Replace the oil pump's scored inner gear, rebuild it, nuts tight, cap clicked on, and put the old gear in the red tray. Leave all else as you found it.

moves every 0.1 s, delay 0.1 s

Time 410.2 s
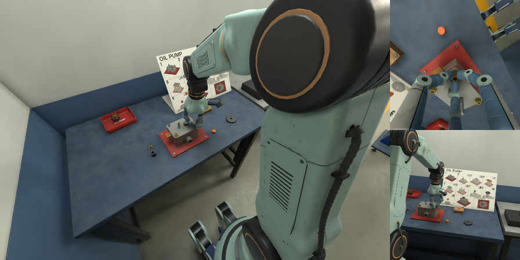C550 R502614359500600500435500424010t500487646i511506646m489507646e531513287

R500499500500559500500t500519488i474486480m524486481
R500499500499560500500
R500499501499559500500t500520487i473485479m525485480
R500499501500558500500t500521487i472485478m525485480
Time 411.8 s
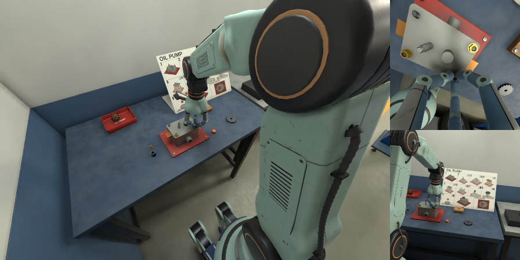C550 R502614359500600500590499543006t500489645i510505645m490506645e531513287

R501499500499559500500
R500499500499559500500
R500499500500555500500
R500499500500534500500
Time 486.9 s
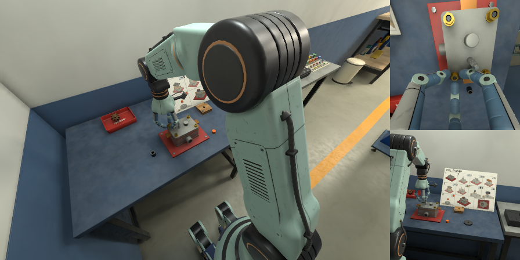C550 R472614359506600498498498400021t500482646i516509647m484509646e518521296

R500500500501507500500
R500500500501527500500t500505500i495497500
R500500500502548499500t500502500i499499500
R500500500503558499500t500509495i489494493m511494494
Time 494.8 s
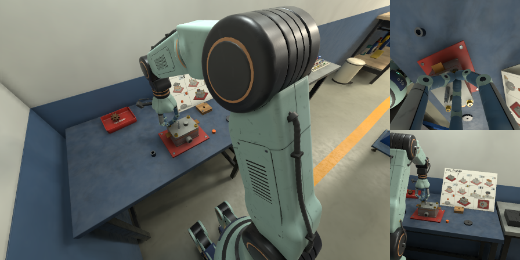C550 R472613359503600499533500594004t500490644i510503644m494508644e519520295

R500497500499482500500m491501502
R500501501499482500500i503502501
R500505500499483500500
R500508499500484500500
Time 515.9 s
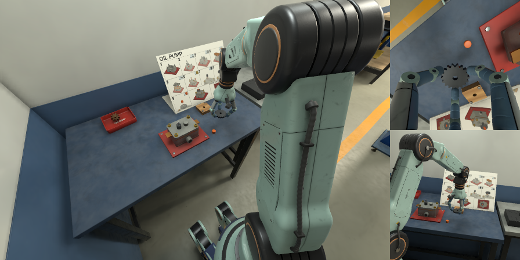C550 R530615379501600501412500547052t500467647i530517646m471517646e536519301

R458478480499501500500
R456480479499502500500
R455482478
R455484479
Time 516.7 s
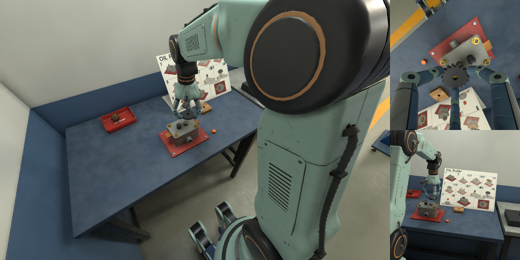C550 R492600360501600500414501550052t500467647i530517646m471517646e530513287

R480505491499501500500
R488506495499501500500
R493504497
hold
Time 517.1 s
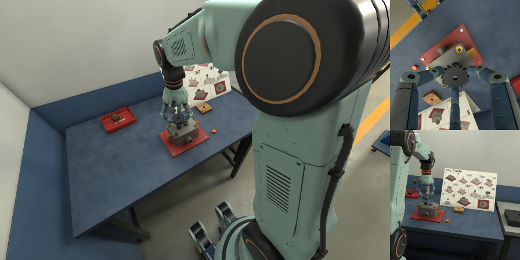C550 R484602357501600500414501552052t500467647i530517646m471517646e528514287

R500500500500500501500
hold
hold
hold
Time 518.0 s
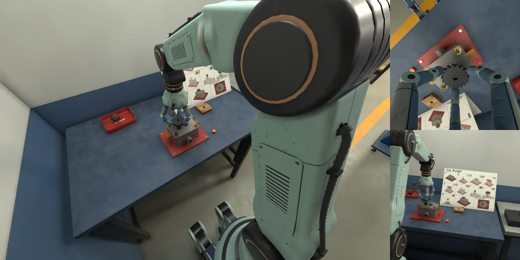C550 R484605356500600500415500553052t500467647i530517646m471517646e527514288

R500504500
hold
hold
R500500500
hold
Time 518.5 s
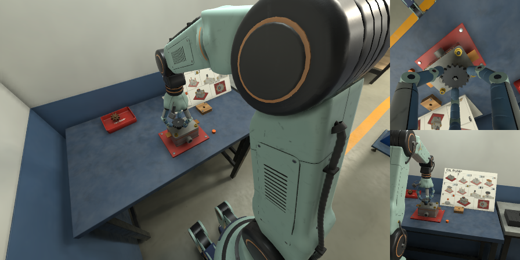C550 R484608356500600500415500553052t500467647i530517646m471517646e527514288

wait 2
R500502500
R500504500
R500503500
R500502500
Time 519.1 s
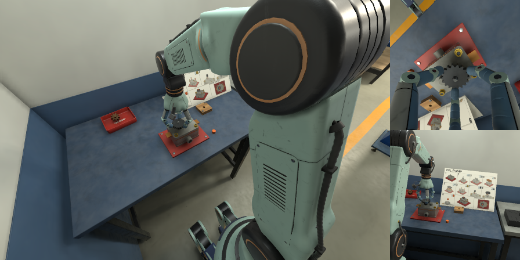C550 R484609356500600500415500553052t500467647i530517646m471517646e527515289

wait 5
Rt500504499i495497499m505497499
Rt500499500i499500500m501500500
Rt500498500i502501500m498501500
Rt500496500i503502500m496502500
Ri503502500
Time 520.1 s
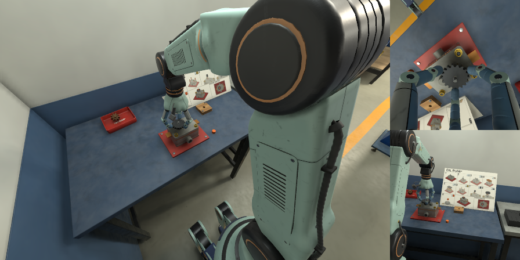C550 R484609356500600500415500553055t500465647i531518646m470518646e526515289

Rt500497500i502501500m498501500
Rt500498500
Rm499500500
R500498500
R500495500
R500491500i501500500
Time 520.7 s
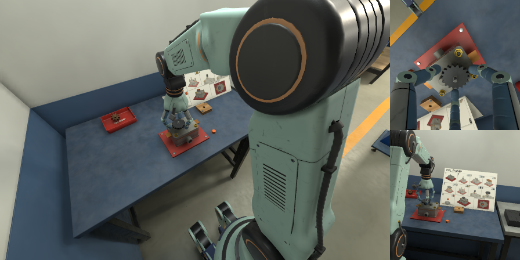C550 R484609356500600500415500553062t500461647i533519646m466519646e526515289

R500487500
R505485501500498500500
R515485503500493500500
R527490506500489500500
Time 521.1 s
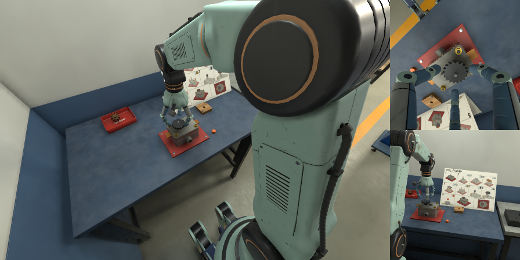C550 R484605356500600500415500553062t500461647i534519646m466519646e528514287

R537496509500487500500
R543502511500486500500
R546508511500485500500
R544514510501485499500
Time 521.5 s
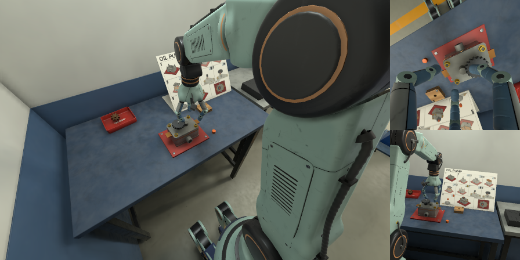C550 R499602360499600500406500535063t500461647i534519646m466519646e532512285

R540522509501486499500
R534530508501486499500
R528537507500485499500
R521536504500485499500
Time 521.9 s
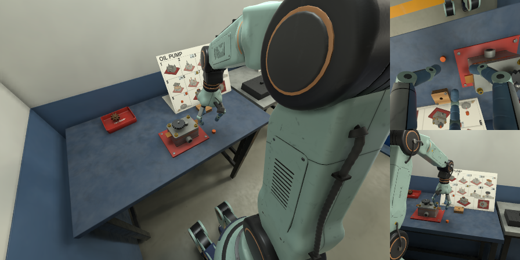C550 R517611364499600500401499514063t500461647i534519646m466519646e534513287

R514529503501485499500
R509520502501487500500
R506512501500491500500
R504507500500494500500
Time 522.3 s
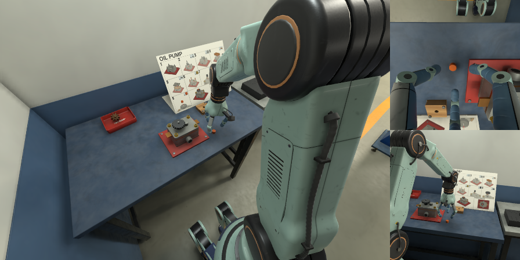C550 R523623366500600500400500494063t500461647i534519646m466519646e534515294

R501503500
hold
hold
hold
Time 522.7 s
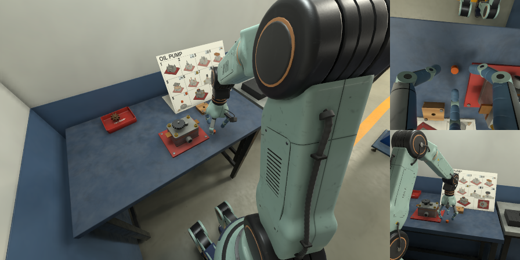C550 R524626366500600500401499486063t500461647i534519646m466519646e534516295

hold
R500502500500500499500t500512500i490494500m510494500
R500505500
R500508500t500512500i490494500m510494500
R500509500t500503499i497499499m503498499
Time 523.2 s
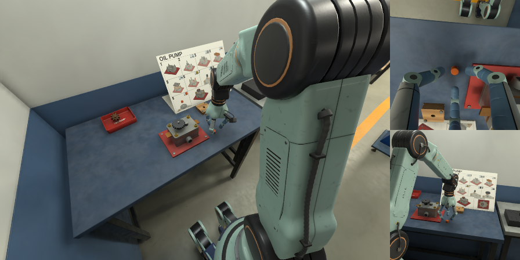C550 R524627366500600500401500486043t500471647i526515647m474515646e534516295

R500510500t500506498i493496498m507496498
R500510500t500501500i499500500m501500500
R500509500501500500500t500504499i495497499m504498499
R500507500t500500501i500500501m500500501
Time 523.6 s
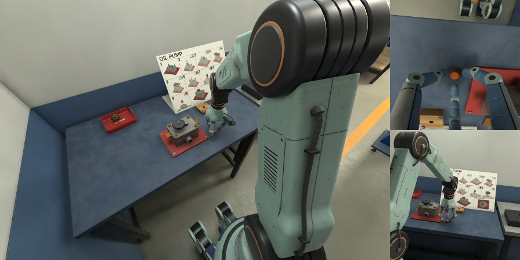C550 R524631366500600500401500486033t500476646i521512646m479512646e533517297

R501504500t500501500i498499500m502499500
Rt500498501i502501501m498501501
R500501500t500499501i500500501m499500501
hold
hold
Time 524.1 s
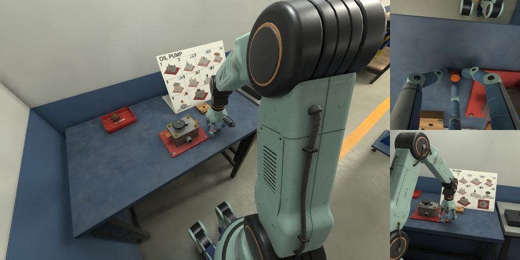C550 R524633366500600501401500486032t500476647i521512646m479512646e533517298

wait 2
Rt500506500i495497500m505498500
hold
Rt500506500i495497500m505497500
Rt500506500i495497500m505497500
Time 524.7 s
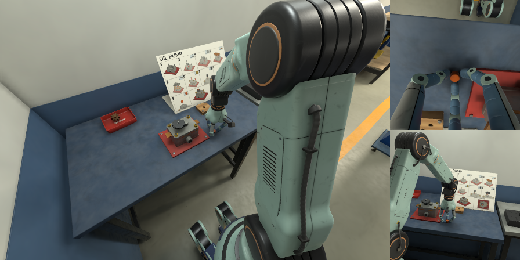C550 R524633366500600501401500486023t500481647i517509647m483510647e533517298

Rt500506500i495497500m505497500
Rt500506500i495497500m505497500
Rt500503498i496498498m503498498
R500500500t500506496i492496495m508496495
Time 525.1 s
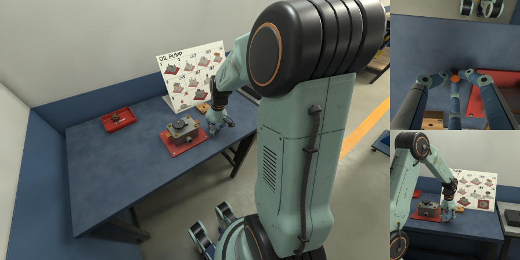C550 R524633366500600501401500486016t500485648i514508648m486508648e533517298

Rt500509495i488493493m512493493
Ri488493493
R500499500t500509496
R500498500
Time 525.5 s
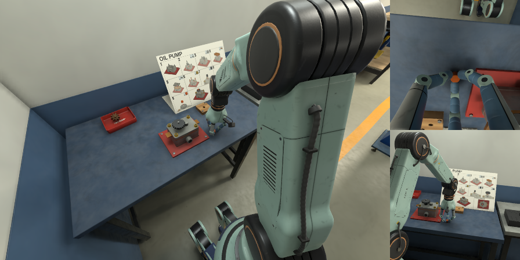C550 R524633366500600500401500486014t500486647i512507647m486508647e533517298

R500495500i489493494
R500491500
R498485500
R493478499
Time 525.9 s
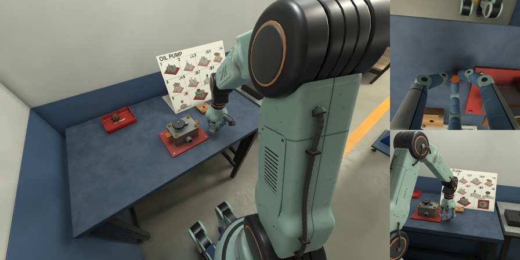C550 R524630366500600501401500486014t500486647i512507647m486508647e533517297

R488469497
R485460497
R480455496
R474456494
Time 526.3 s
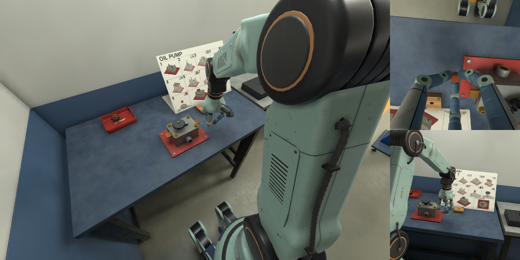C550 R519615365501600501401501486014t500486647i512507647m486508647e534514290

R466464492499500501500
R458475491
R452484490
R449491489
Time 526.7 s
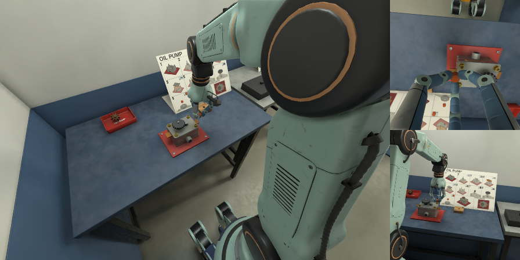C550 R503601361500600501401500487014t500486647i512507647m486508647e533512284

R455497490
R466503492
R478507495
R487508497
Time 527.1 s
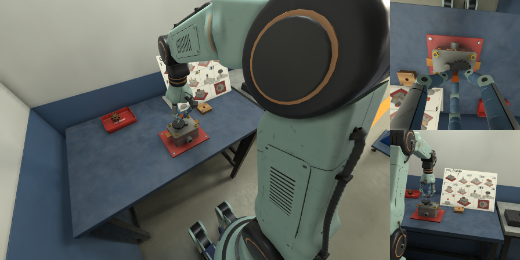C550 R486600357501600501401501487014t500486647i512507647m486508647e529513286

R493505498
hold
hold
hold
hold
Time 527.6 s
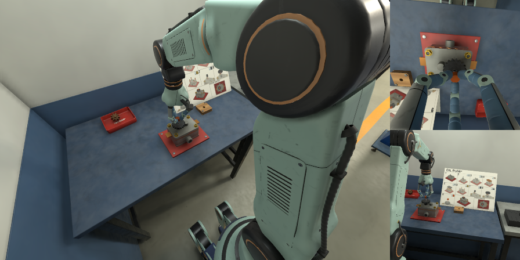C550 R483602356500600500401500487014t500486647i512507647m486508647e528514287

hold
R501504500
R501508500499500500500
R501508500
R500505500i490492494m512495494
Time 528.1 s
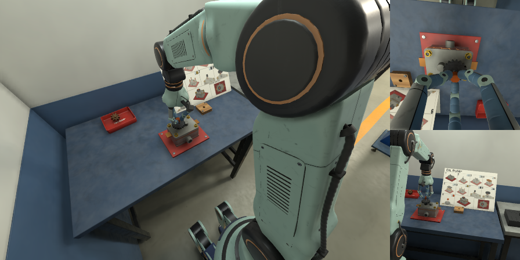C550 R484604356500600500401500487014t500486647i512507647m486508647e527514287

R500502500
R500501500
hold
hold
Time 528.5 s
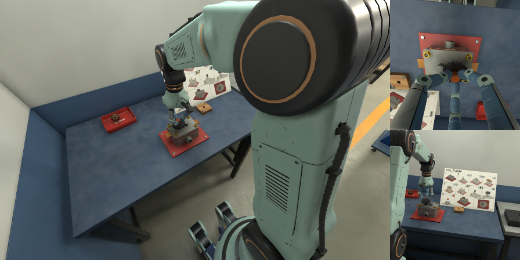C550 R484605356500600500401500487014t500486647i513507647m487508646e527514288

hold
Rt500515492i481489487m519489488
R500501500501500500500t500524485i471484477m528483478
R500502500t500526483i468482474m531482475
R500503500
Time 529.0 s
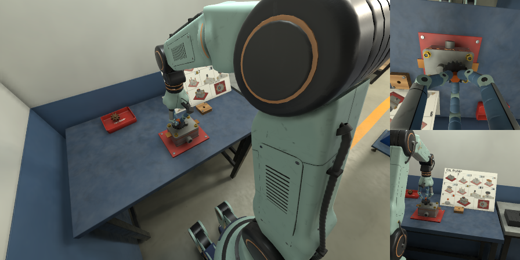C550 R484605356500600500401500487012t500487646i512507646m487508646e527514288

R500503500m531482475
R500504500
R500504500
R500505500
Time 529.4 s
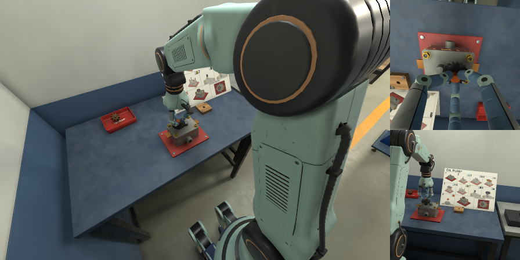C549 R484606356500600501401500487012t500487646i512507646m487508646e527514288

R500507500
R500508500
hold
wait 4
R500503500t500523486i470483476m530482477
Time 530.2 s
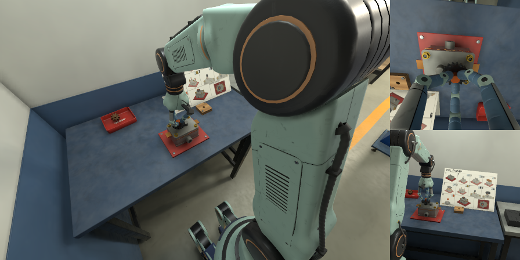C549 R484607357499600501401500487012t500488645i512507646m487508646e527514288

R500500500i471484477m529482478
R500498500
R500496500t500522487i472484479m528483479
R500496500
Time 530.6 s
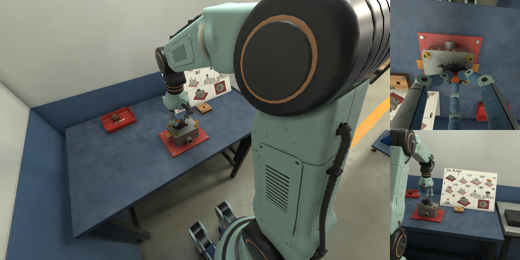C550 R484606356500600500401500487012t500487646i512507646m487508646e527514288

hold
Rt500522487m528484479
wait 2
Rt500511494i485491491m515491491
Rt500501500i499500500m501500500
R500496500t500498500i502501500m498501500
R500497500t500496500i503502500m497502500
Rt500490499i508505499m492505499
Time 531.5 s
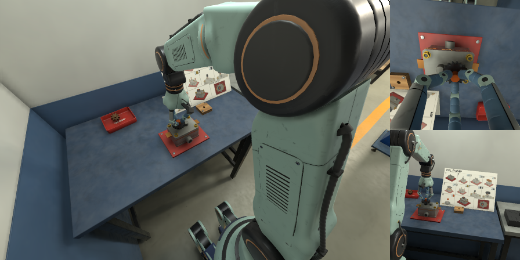C550 R484605356500600500401500487016t500485647i514508647m485508647e527514287

Rt500478500i519511500m482511500
Rm484509500
Ri511506500m490506500
hold
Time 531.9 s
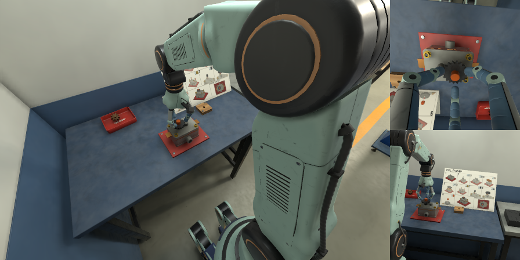C550 R484605356500600500401500487052t500466647i529517647m471517647e527514287

hold
R500499500
R500497500
R500493500
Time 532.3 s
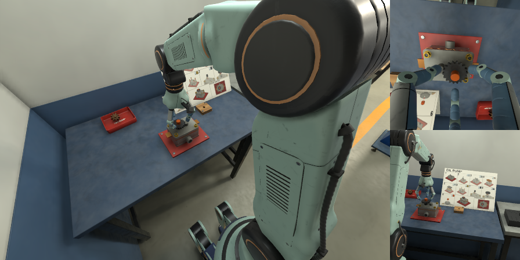C550 R484605356500600500401500487060t500462647i532519646m468519646e527514287

R500489500
R502486497
R504483493
R507477489
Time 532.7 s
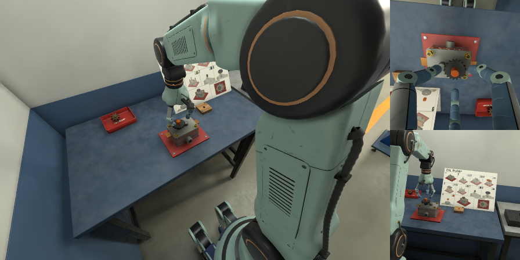C550 R484600355500600501401500487060t500462647i532519646m467519646e528513286

R509471486
R510467483
R511466482
R511472483
